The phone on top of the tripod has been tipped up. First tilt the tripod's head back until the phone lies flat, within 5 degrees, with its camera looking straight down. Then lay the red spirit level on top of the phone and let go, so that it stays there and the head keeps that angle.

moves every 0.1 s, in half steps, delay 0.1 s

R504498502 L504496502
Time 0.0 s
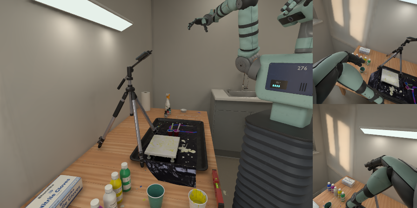C516 R565459505480571432403479507081t513490603i518589604m503590605e611435465 L607463384487564576589473537081t513510603i518411604m503411605e660486319

R494500499503498501500
R479508495507498503500
R459516489513496505500 L501498502
R439522485518492509500
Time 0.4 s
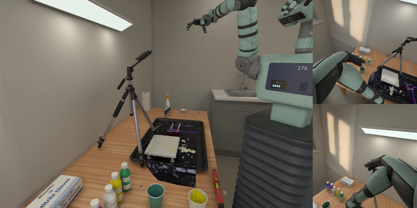C516 R561460504480573435403477505081t513490603i518589604m503590605e609436464 L607463384487564576589473537081t513510603i518411604m503411605e660486319

R422526485521490513500
R413528489524492518500
R409526494523492523500
R409524501521492524500
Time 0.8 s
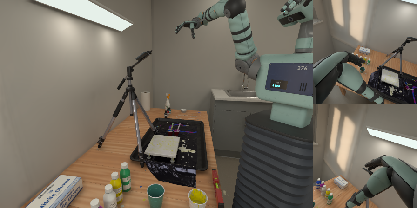C516 R543467501476581447406467493081t513490603i518589604m503590605e595444460 L607463384487564576589473537081t513510603i518411604m503411605e660486319

R411524507519492528500
R412526509517494529500e433560504
R412530513516496530500e434566506
R412534513515498529500e435572510
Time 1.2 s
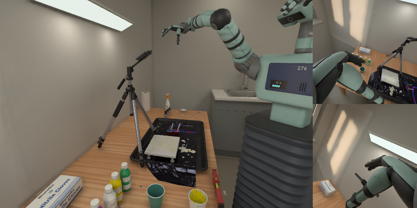C516 R522473503463582457415451481081t513490603i518589604m503590605e580456460 L607463384487564576589473537081t513510603i518411604m503411605e660486319

R416542515513498527500
R419548516514500524500
R431552515513502520500
R444552514510504515500
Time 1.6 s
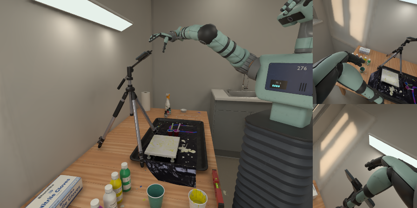C516 R503483506449579465425439474081t513490603i518589604m503590605e567471463 L607463384487564576589473537081t513510603i518411604m503411605e660486319

R462542511509504510500
R478528507
R491514501504502502500
R500504500
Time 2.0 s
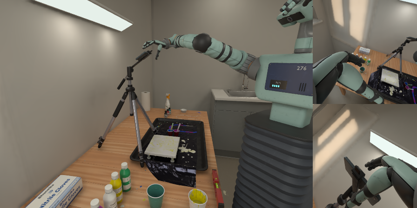C516 R495492508444577470428437472081t513490603i518589604m503590605e562481465 L607463384488564576589473537081t513510603i518411604m503411605e660486319

hold
hold
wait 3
R506494501
R507492500
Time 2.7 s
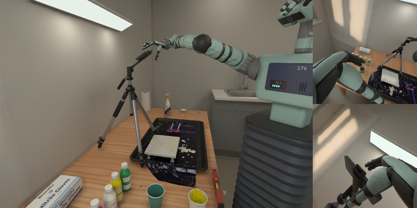C516 R494492508444577471428437471081t513490603i518589604m503590605e562482465 L607463384488564576589473537081t513510603i518411604m503411605e660486319

hold
hold
hold
R503512501
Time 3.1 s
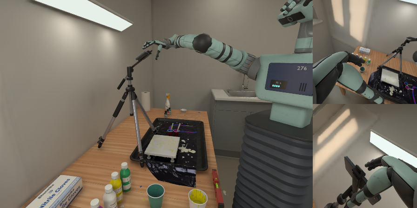C516 R495492508444577471428437471081t513490603i518589604m503590605e562482464 L607463384488564576589473537081t513510603i518411604m503411605e660486319

R506528501
R514536500
R522536497
R527536494
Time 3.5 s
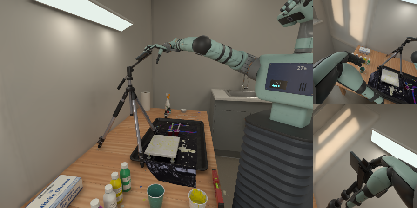C516 R496498508443577471428437472081t513490603i518591604m503590605e561484463 L607463384488564576589473537081t513510603i518411604m503411605e660486319

R530538494500500500500
R527538494i500497501
R523540494
R519538497i500496501
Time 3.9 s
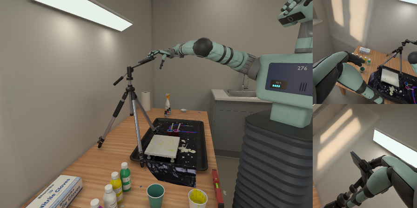C516 R502507507443577471429436472081t513490603i517591603m503590605e561487460 L607463384488564576589473537081t513510603i518411604m503411605e660486319

R515536497
R512530499i500496501
R509524499
R507518500
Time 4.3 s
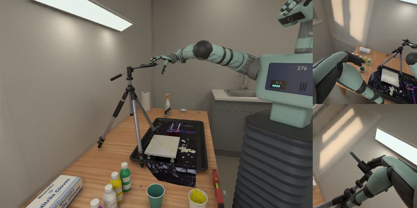C516 R505514506443577471429436472081t513490603i518589604m503591605e561490459 L607463384488564576589473537081t513510603i518411604m503411605e660486319

R506514501m500498500
R504508502i501497501
R503502501m500498501
hold
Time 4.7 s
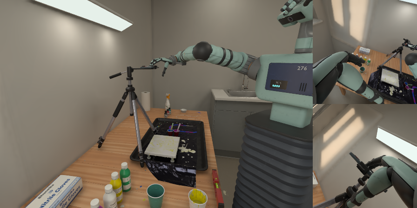C516 R505517506443577471428436472081t513490603i518589604m503590605e561491459 L607463384488564576589473537081t513510603i518411604m503411605e660486319

hold
R519482497t500502500i499494502
R537468487502498499500t500508501i499495502m500499500
R539468464510494501500t500509501i499497501
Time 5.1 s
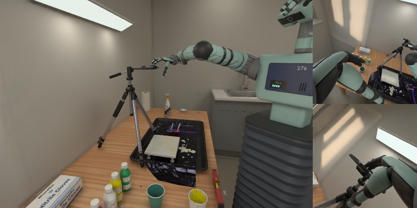C516 R508515505443577471428437471081t513491604i518585605m503589606e561490458 L607463384488564576589473537081t513510603i518411604m503411605e660486319

R533480442518488502500t500508501i500501500
R526504424523480502500t500506500
R521528416523472502500t500508501i500496501m500497500e532496447
R516546419521468503500t500501500i500499500m500498500e529496457
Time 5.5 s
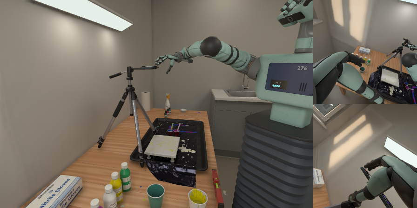C516 R514515492445580476433441455074t513501605i518585606m503589605e567487448 L607463384488564576589473537081t513510603i518411604m503411605e660486319

R515556425519466504500t500501500i500495500m500493500e527480472
R515562429517466503500t500499500i500499499m500489500e525460488
R516564431517466503500i500498499m500495500e518478490
R517566436515464504500i500497500m500495500
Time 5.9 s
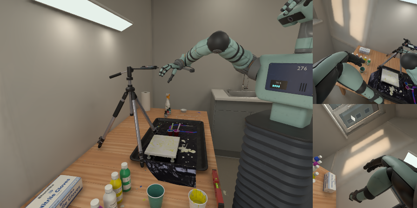C516 R517528475449582474449447433065t513503605i518580606m503580605e573482441 L607463384488564576589473537081t513510603i518411604m503411605e660486319

R518572437514464503500t500501500i500499500m500499500
R517574440512464504500t500514500i500492501m500495500
R517574440512464507500t500500499i500499500m500498500
R518574444512464507500t500504500i500496500m500497500
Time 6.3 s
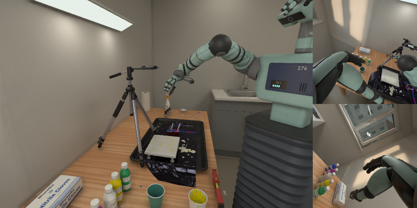C516 R520545461453583470472453416055t513508605i518576606m504577605e574486438 L607463384487564576589473537081t513510603i518411604m503411605e660486319

R520576448512466507500t500493500i500502500m500501500
R521576449510466508500t500495500i500501500
R523576451510464508500m500501500
R524576453508464509500
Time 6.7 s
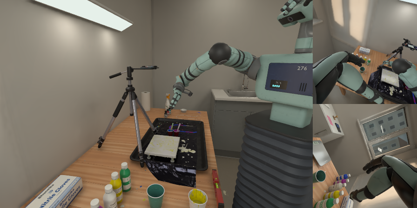C516 R524562449457583465498460408060t513504605i518576606m504577605e574495436 L607463384487564576589473537081t513510603i518411604m503411605e660486319

R526576453507464507500
R528576455507464507500e509558484
R530576458507464510500
R531576460505466511500
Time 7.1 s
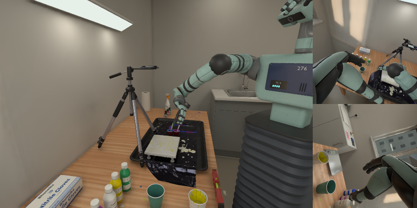C516 R530580438463583458526466410062t513502605i518576606m504577605e574506433 L607463384487564576589473537081t513510603i518411604m503411605e660486319

R532574462505466511500
R534576465505464511500
R537574465504464509500
R539574469504464509500
